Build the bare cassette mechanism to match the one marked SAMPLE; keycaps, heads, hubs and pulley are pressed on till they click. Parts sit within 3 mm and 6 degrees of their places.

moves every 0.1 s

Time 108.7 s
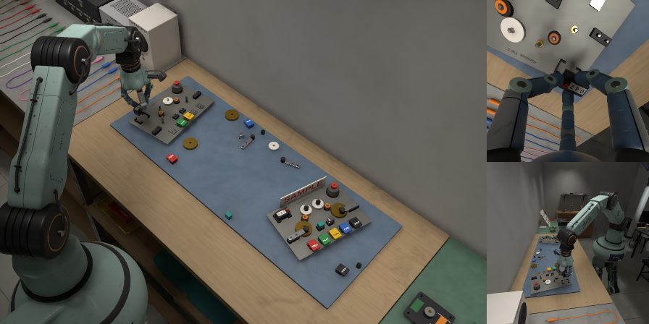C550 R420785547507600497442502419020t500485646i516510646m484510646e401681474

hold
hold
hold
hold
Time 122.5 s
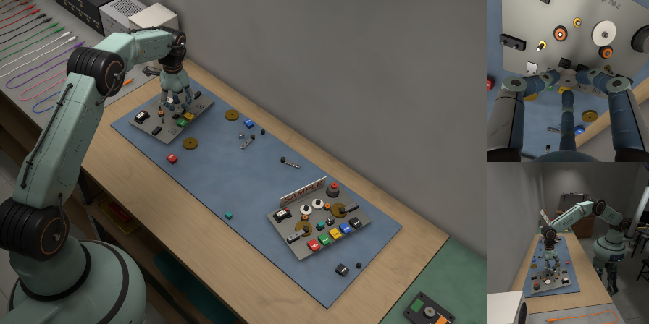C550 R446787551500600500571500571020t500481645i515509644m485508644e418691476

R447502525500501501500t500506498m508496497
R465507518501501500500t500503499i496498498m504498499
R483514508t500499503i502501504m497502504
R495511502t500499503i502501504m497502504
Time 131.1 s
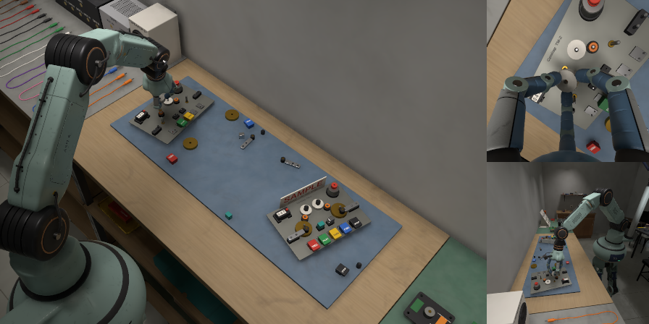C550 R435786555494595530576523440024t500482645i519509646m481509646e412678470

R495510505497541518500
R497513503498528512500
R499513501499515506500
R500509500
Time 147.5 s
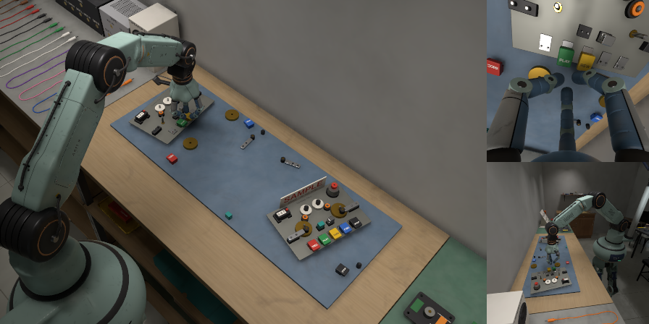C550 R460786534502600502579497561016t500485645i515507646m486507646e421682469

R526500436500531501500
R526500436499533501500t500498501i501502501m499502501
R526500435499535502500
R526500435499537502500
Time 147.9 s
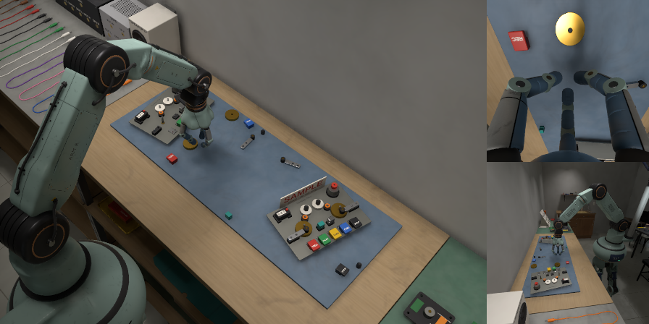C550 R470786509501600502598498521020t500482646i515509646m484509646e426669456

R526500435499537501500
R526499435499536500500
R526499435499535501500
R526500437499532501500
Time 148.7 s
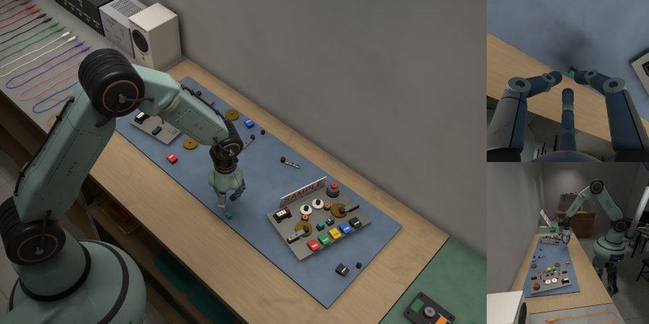C550 R491789454500600501573501432020t500482646i516509647m484509647e439660431

R507517485499507500500
R502511496
R501504500499501500500
hold
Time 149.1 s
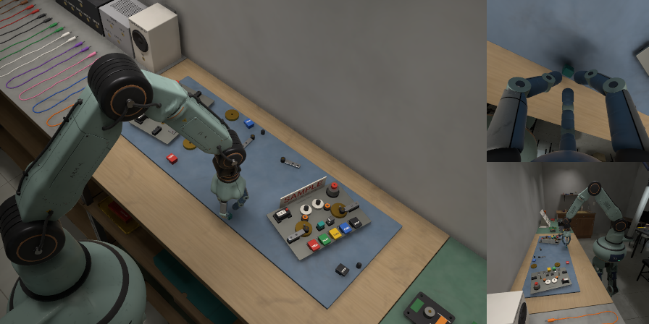C550 R492793452500600500570500429020t500482646i516509647m484509647e443662431

R500500500
R500501500t500495500i504502500m496502500
R499506500
R498511501500500499500
R499515501t500499500
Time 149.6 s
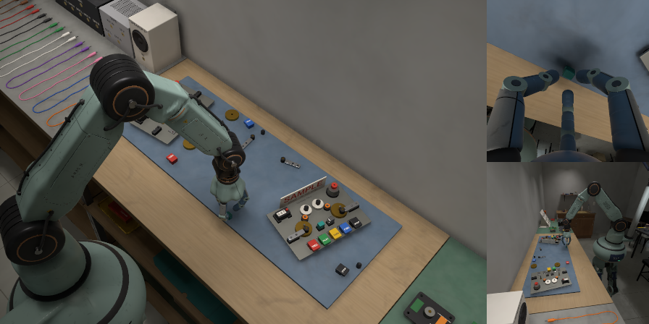C550 R492795452500600500570500429028t500478646i519511647m481511647e444664432

R500515500
R500512500
R500507500
R500503500
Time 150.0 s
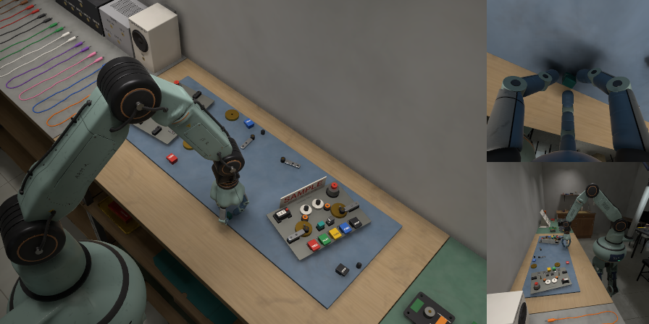C550 R492800452500600500571500429029t500478646i519511647m480511647e446667433

hold
hold
Rt500505500i496497500m505498500
hold
Rt500505500i496498500m505497500
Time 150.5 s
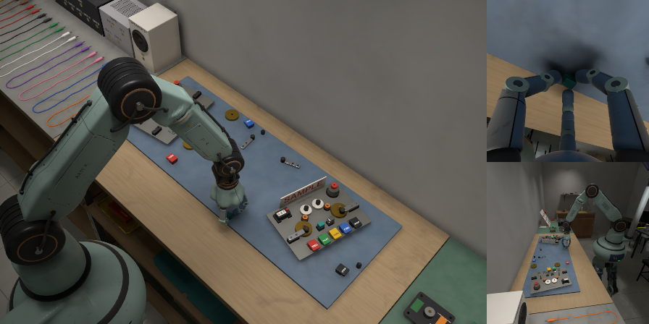C550 R492801452500600500571500429023t500481646i517510647m483510647e446667433

Rt500505500i495498500m505497500
Rt500505500i495498500m504497500
Rt500505500i495497500m505497500
Rt500501500i498499499m502499499
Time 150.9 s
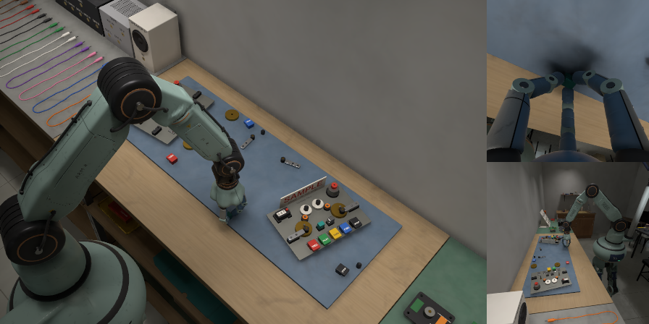C550 R492800452501600500571500429015t500486647i514508648m487508648e446667433

Rt500504498i494496496m507496496
R500501500t500508496i488494493m512493493
Rt500511494i485492491m515492491
R500496500i486493492
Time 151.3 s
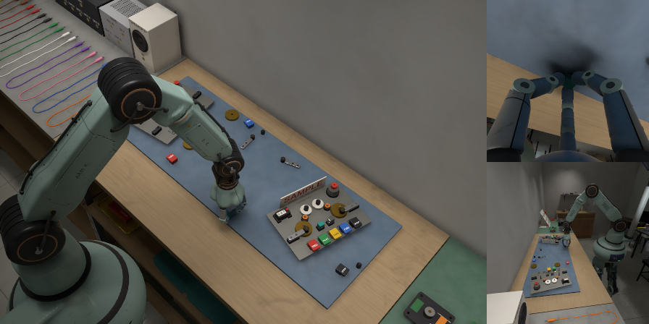C550 R492801452500600500571500429012t500487646i513507646m488507646e446667433

R499489501500499500500m514493492
R496479508500494500500
R491468521500488500500t500509496
R483469536500482500500
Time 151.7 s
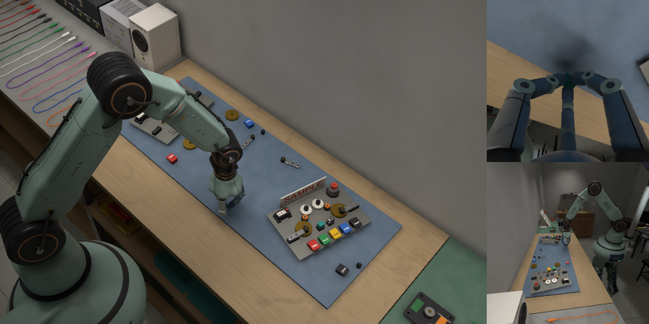C550 R490792457501600500577500436011t500487646i513507646m488507646e441662433

R477480550500476500500
R473491559500471500500
R472497562500468500500
R470499562500465500500
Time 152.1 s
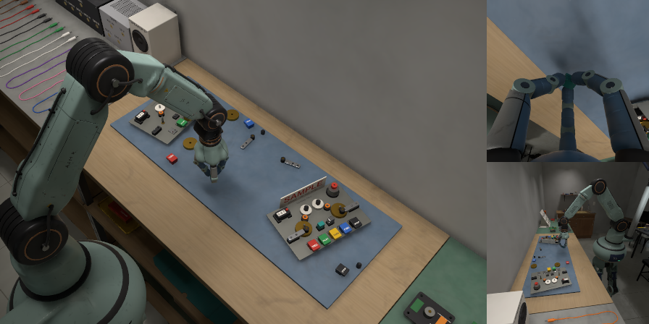C550 R479786480501600500596499472011t500487646i513507646m488507646e431661443

R470500562501464500500
R471501561501464500500
R472501562501463500500
R472501562501464500500
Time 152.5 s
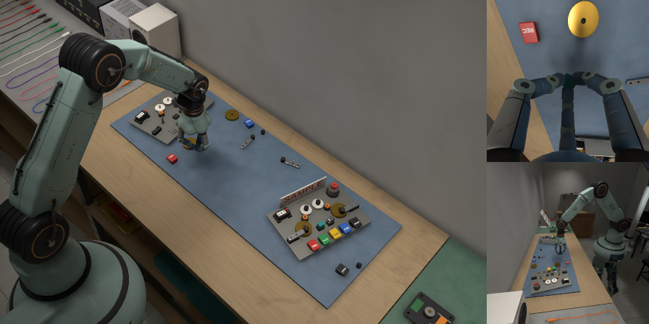C550 R466786507502600501596498527011t500487646i513507646m488507646e424667455

R472501561501466500500
R471500562501468500500
R471500563501470500500
R473503557501475500500
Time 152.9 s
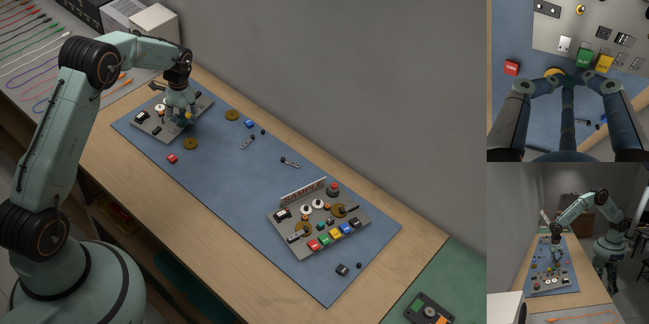C550 R454786534501600501573498568011t500487646i513507646m488507646e419678467

R476507551501480500500
R484511536501487500500
R493516517
R499514503501499500500
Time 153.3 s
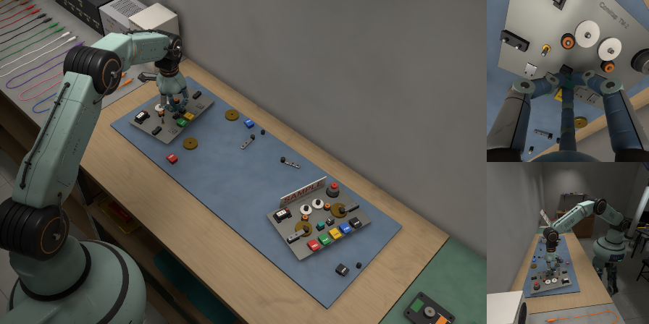C550 R447790550501600501557498582011t500487646i513507646m488507646e417691476

R500507499t500509495i486494493m514494493
hold
hold
hold
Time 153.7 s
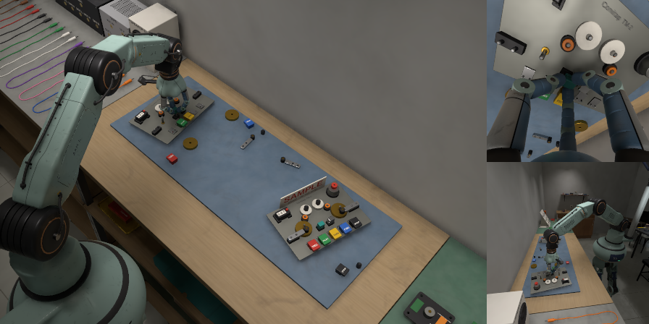C550 R447792549501600502557498582011t500488646i513507646m488507647e417691476

R501501499
R501502498
R500503498499500499500
R500503498
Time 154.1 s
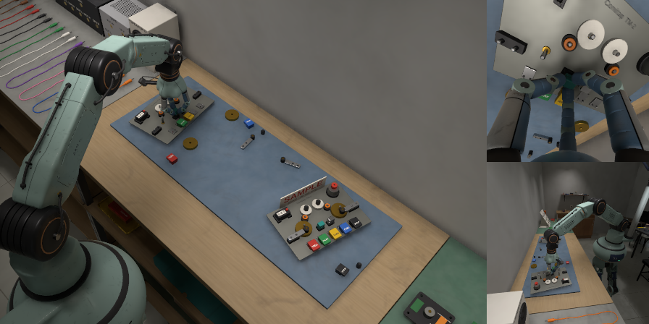C550 R447793549502600502557498582011t500488645i513507646m488507647e417691476

R500504498
R501505499
R500504500
R500503501
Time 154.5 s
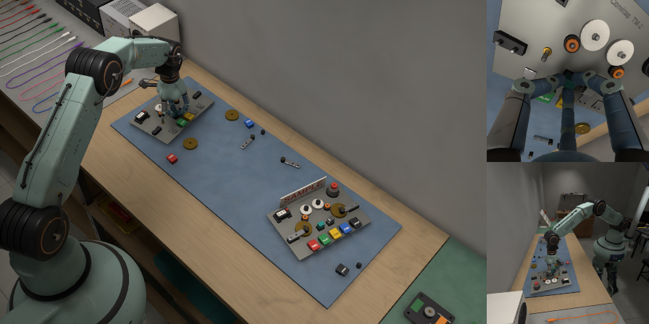C550 R447795548502600501557498582011t500488645i513507646m488507647e417692476

hold
R500501500
Rt500508496i485494493m514493492
hold
Rt500510495i482493491m517492490
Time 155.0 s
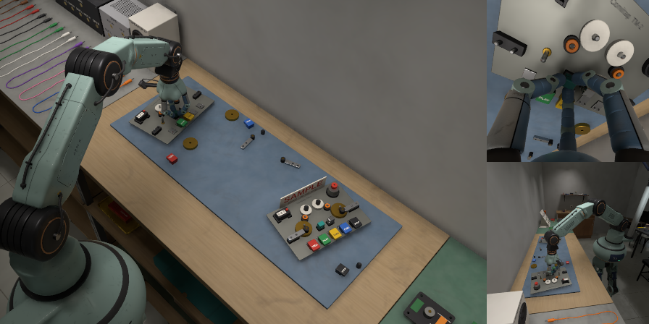C550 R447795548502600501557498582011t500488645i513507646m488507646e417692476

R500503500t500515491i476489485m523488484
R500506500t500516491i476489484m524488484
R500508500i476489484m524488484
R501509500
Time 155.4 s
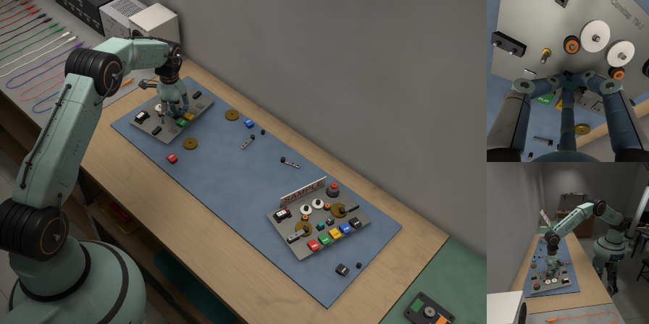C550 R447795548502600502557497582010t500489645i512507646m488506646e417692477

R501511500499500500500
R500514500
R500515500i477487485m523487484
R501501501500500500500
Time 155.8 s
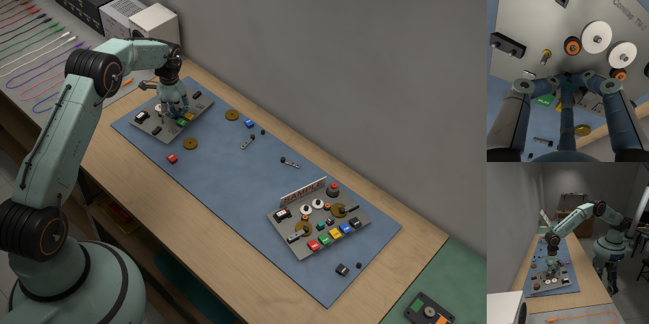C550 R447796548502600502557497582008t500489644i512506645m488505645e417693477

hold
hold
hold
hold
hold
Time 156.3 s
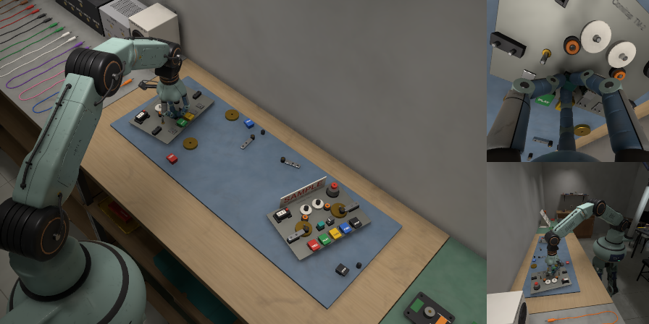C550 R447796548502600502557497582009t500488645i512505645m488504645e417693477

R500500500
Rt500516491i477490485m523490485
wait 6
Rt500515492i478489486m522490486
Rt500507496i489495494m511495494
Rt500499500i500500501m500500501
Rt500498500i502501500m498501500
Rt500498500
Ri501501499m499501499
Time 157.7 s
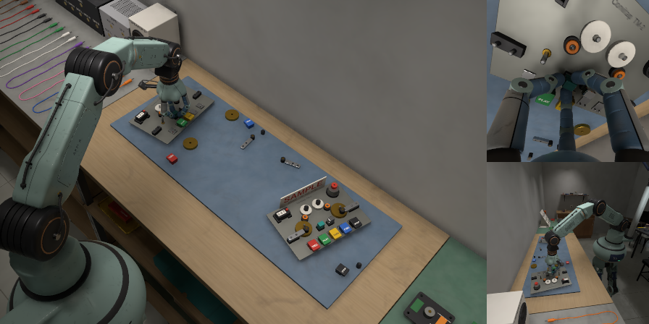C550 R447796548502600502557497582014t500486645i514506646m486505646e417692477

hold
R500496500
R501489500499500500500
R506479499
